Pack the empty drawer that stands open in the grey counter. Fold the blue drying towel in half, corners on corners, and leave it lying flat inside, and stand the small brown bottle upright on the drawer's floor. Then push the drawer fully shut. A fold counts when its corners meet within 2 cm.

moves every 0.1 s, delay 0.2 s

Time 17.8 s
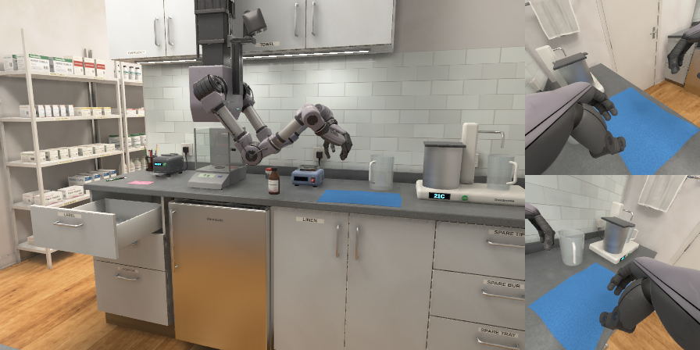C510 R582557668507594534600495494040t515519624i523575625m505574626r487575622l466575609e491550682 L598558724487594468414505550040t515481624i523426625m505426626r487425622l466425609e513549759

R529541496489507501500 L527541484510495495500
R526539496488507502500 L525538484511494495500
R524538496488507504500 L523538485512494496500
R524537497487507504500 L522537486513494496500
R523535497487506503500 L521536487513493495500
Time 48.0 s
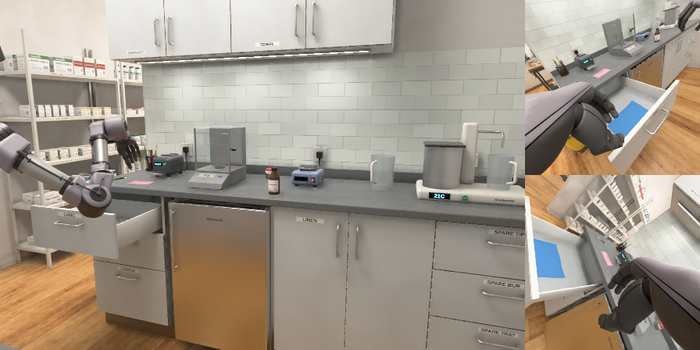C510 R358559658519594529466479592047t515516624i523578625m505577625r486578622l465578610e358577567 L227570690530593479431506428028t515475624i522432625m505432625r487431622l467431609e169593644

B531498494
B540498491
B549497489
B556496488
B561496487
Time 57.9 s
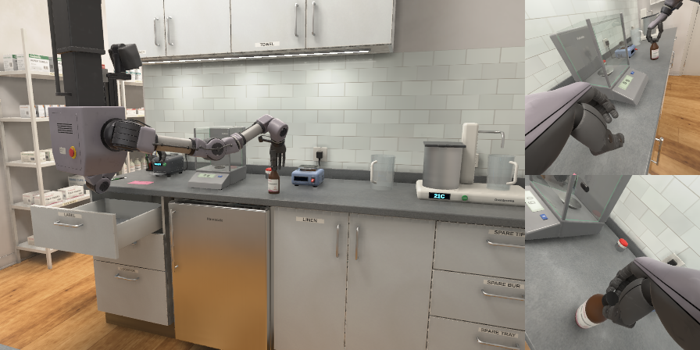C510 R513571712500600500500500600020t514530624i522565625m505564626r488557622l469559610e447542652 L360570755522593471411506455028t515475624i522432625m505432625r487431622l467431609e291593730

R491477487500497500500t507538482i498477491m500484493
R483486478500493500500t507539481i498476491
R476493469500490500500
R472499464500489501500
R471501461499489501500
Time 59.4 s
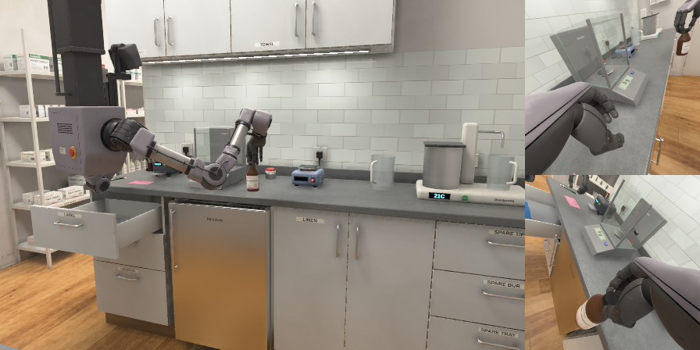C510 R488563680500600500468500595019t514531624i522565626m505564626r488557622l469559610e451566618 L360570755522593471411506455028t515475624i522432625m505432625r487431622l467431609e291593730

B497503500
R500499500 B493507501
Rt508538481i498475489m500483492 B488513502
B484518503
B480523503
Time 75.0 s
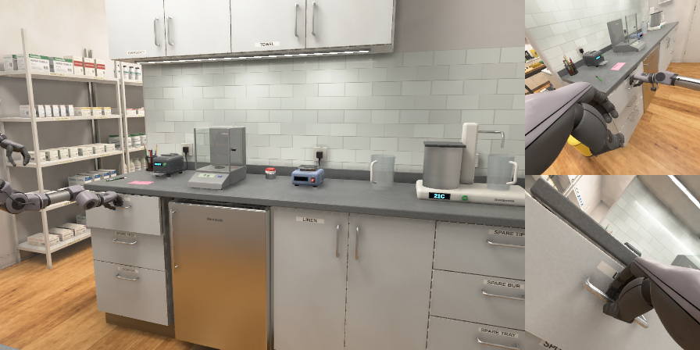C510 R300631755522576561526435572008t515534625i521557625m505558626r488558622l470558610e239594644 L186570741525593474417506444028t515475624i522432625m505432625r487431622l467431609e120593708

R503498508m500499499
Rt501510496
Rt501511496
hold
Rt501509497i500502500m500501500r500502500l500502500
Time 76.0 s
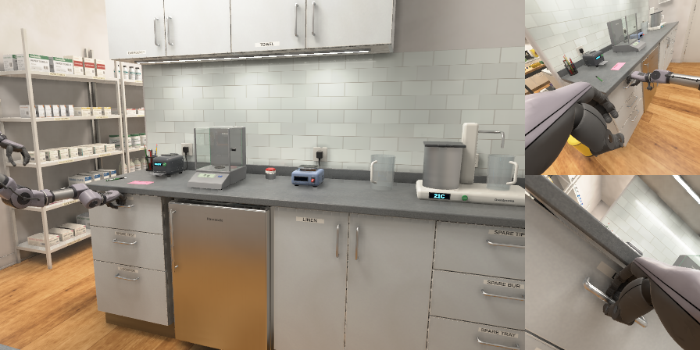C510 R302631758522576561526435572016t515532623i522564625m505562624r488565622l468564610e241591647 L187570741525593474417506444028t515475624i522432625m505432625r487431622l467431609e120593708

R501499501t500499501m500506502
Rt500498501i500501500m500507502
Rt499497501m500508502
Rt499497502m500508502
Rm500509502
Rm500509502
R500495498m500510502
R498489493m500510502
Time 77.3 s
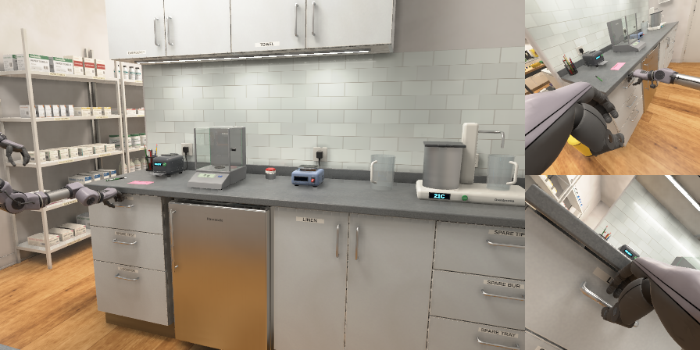C510 R300623752522576561526435571027t515528625i522567625m505572626r487567622l468568610e235597641 L187570742525593474417506444028t515475624i522432625m505432625r487431622l467431609e120593708

R486494461m500494499
R486493459m500494499
R486493461
R488495467
R491497476
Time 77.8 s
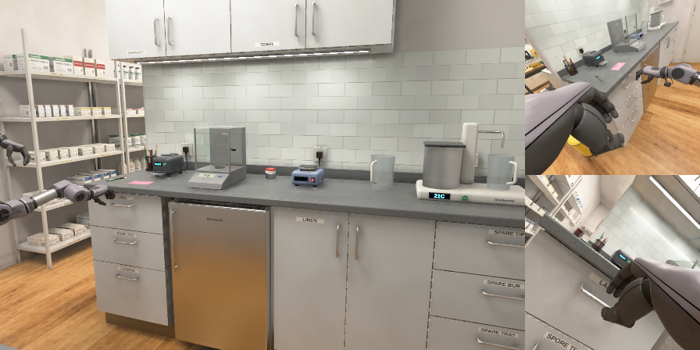C510 R293618735522576561526435572025t515527625i522567625m505567626r487567622l468568610e225606625 L187570741525593473417506444028t515475624i522432625m505432625r487431622l467431609e120593708

R496498488
hold
hold
hold
hold
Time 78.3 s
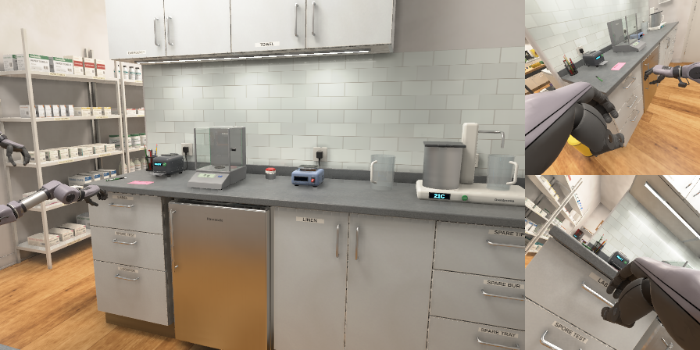C510 R290617726522576561526436572024t515527625i522567625m505567625r487567622l468568610e222608620 L187570741525593474417506444028t515475624i522432625m505432625r487431622l467431609e120593708

hold
R500500500
hold
hold
hold
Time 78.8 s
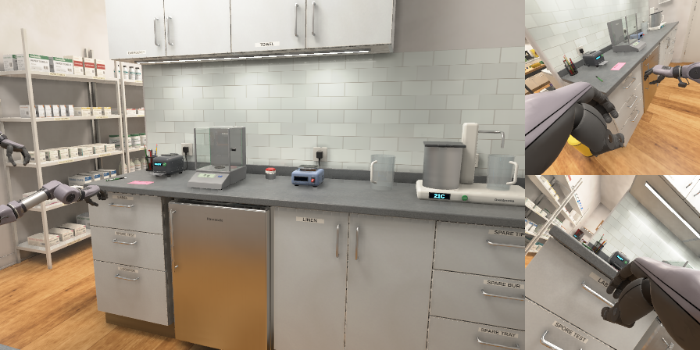C510 R290617726522576561526436572024t515527625i522567625m505567625r487567622l468568610e222608620 L187570741525593474417506444028t515475624i522432625m505432625r487431622l467431609e120593708

hold
hold
hold
hold
hold
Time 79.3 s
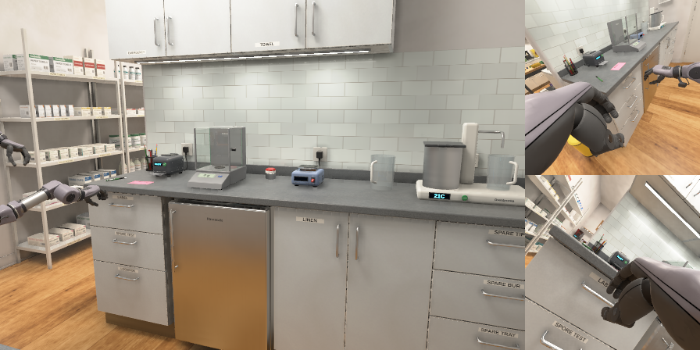C510 R290617726522576561526436572024t515527625i522567625m505567625r487567622l468568610e222608620 L187570741525593474417506444028t515475624i522432625m505432625r487431622l467431609e120593708

done
